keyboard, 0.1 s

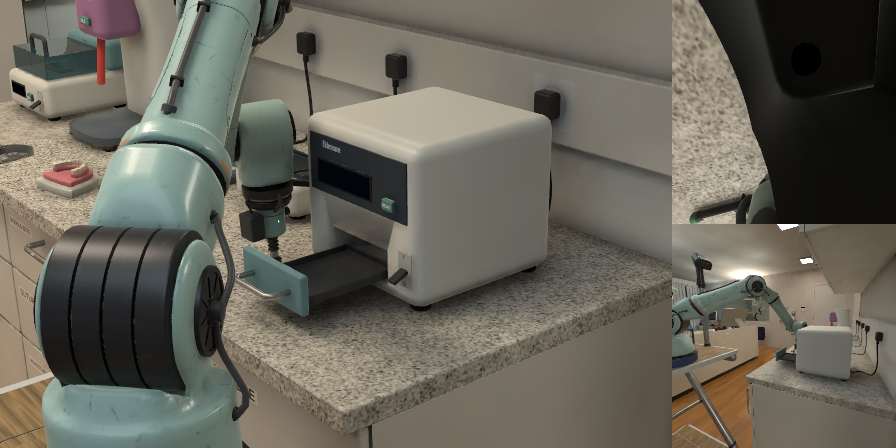R -102 612 1437, 5 100 1, 60 -2 -80, 0. Camera 615, -1 36 93, 100 3 0

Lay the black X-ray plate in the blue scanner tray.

> r11
